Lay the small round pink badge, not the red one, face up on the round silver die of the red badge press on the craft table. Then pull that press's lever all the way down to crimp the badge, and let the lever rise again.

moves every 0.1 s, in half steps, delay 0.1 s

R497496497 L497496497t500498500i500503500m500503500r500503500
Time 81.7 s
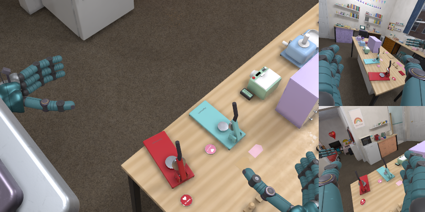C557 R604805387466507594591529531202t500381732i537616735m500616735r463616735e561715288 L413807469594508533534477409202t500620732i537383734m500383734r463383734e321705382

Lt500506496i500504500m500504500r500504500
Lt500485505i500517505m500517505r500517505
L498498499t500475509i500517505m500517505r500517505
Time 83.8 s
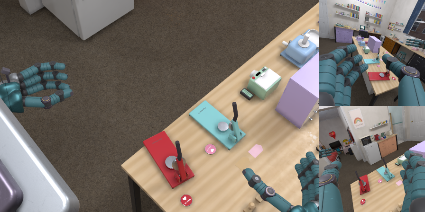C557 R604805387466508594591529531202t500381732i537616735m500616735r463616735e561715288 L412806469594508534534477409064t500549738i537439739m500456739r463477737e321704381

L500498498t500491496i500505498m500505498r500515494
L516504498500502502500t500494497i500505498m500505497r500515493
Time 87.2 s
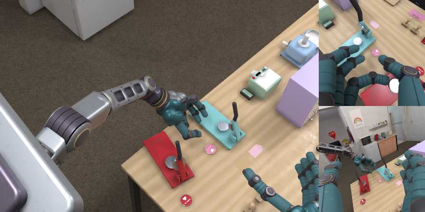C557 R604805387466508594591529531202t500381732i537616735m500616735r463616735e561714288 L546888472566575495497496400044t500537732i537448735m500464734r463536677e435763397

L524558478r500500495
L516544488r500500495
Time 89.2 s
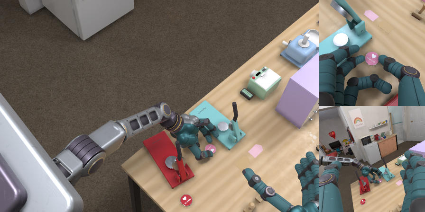C557 R604805387466508594591529531202t500381732i537616735m500616735r463616735e561714288 L561919466567575496497497400044t500537732i537448735m500464734r463534656e442798393

hold
hold
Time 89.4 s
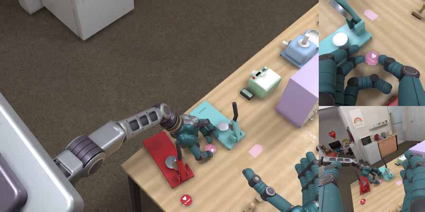C557 R604805387466508594591529531202t500381732i537616735m500616735r463616735e561714288 L561919466567574496497498400044t500537732i537448735m500464734r463534656e441799393

hold
hold
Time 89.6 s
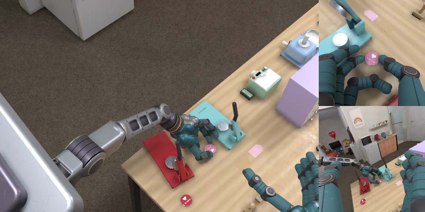C557 R604805387466508594591529531202t500381732i537616735m500616735r463616735e561714288 L561919466567574496497498400044t500537732i537448735m500464734r463534656e441799393

hold
L495494497
hold
L495492497
hold
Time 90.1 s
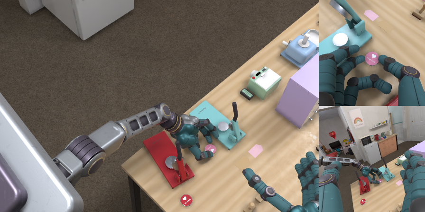C557 R604805387466508594591529531202t500381732i537616735m500616735r463616735e561714288 L561919466567574496497498400044t500537732i537448735m500464734r463534656e441798393

L495494497
hold
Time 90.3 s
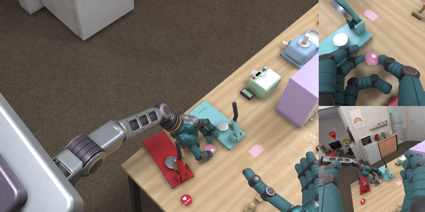C557 R604805387466508594591529531202t500381732i537616735m500616735r463616735e561714288 L561919466567574496497498400044t500537732i537448735m500464734r463534656e441798393

Lt500492500m500504501
hold
Lt500492500
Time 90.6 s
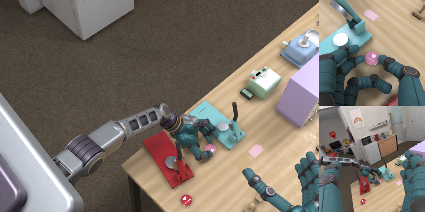C557 R604805387466508594591529531202t500381732i537616735m500616735r463616735e561714288 L561919466567574496497498400043t500536732i537448735m500465734r463534656e441798393

Lt500494500m500504501
Lm500504501
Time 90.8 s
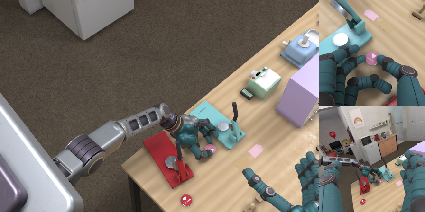C557 R604805387466508594591529531202t500381732i537616735m500616735r463616735e561714288 L561919466567574496497498400035t500531732i537448735m500467735r463534656e441798393

Lm500505500
Lm500506499
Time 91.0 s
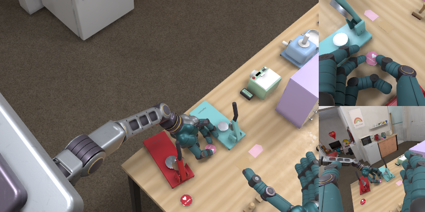C557 R604805387466508594591529531202t500381732i537616735m500616735r463616735e561714288 L561919466567574496497498400029t500527732i537448735m500470736r463534656e441798393

Lm500507499
Lm500506499
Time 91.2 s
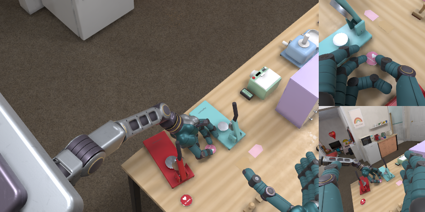C557 R604805387466508594591529531202t500381732i537616735m500616735r463616735e561714288 L561919466567574496497498400026t500526732i537448735m500472736r463534656e441798393

Lm500506499
Lt500498499m500507498
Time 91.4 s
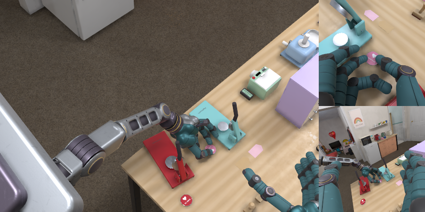C557 R604805387466508594591529531202t500381732i537616735m500616735r463616735e561714288 L561919466567574496497498400024t500527732i537448735m500474736r463534656e441798393

Lt500497498m500508498
Lt500495497m500509497
L497494497t500493497m500509497
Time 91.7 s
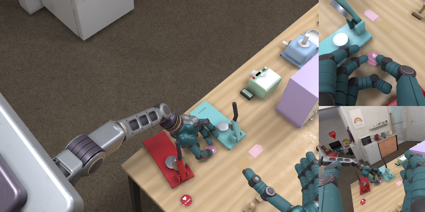C557 R604805387466508594591529531202t500381732i537616735m500616735r463616735e561714288 L561919466567574496497498400024t500528732i537448735m500476736r463534656e441798393

L495486497t500491496
L493478497
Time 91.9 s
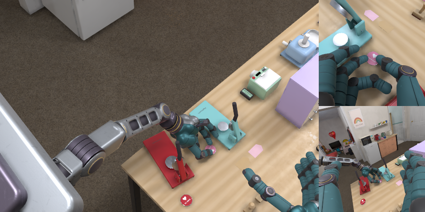C557 R604805387466508594591529531202t500381732i537616735m500616735r463616735e561714288 L561919466567574496497498400024t500528732i537448735m500476736r463534656e441798393

L490466502
L485460506
